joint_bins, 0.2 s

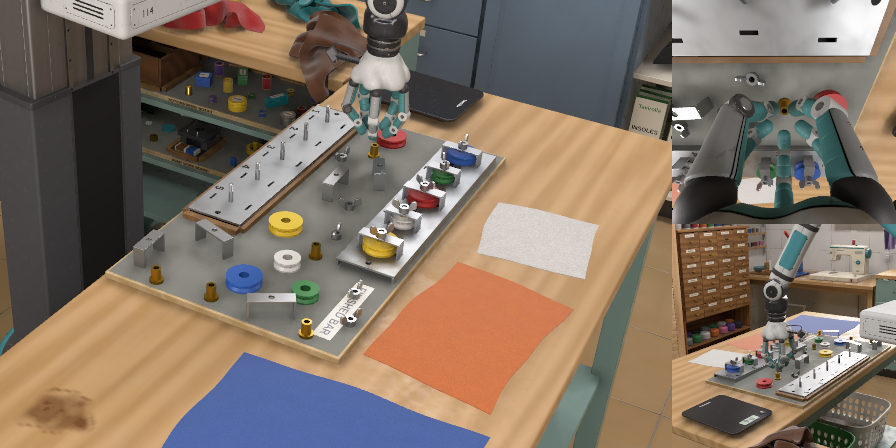R joints -23 39 113 0 28 -21, 501 185 72, 0 -1 -100, 72 69 0, 29, tips 0 -23 147, 21 -7 147, 13 18 147, -13 18 147, -21 -7 147. Torso joints 806. Camera 1429 -1388 997, -45 72 -53, 82 57 7

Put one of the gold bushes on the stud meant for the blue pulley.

128 128 128 128 128 128 48 128 128 128 128 129 128 128 128 128 128 128 128 128 129 128 128
